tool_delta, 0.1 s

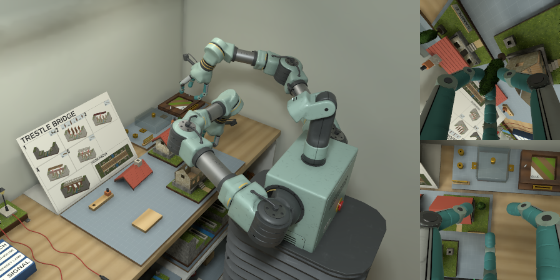R -37 880 1607, -42 88 24, 81 24 53, 58, tips 0 -37 147, 32 18 147, -32 19 147. L 16 972 1383, -39 88 26, 73 47 -49, 21, tips 0 21 146, 16 -9 146, -15 -8 146. Base. Camera 1134, 3 57 82, 100 -5 0

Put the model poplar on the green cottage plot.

R500499500500500500501t500500501i500500500m500500500 L506517526500501500485t500494498i492504496m508504496 B500500500
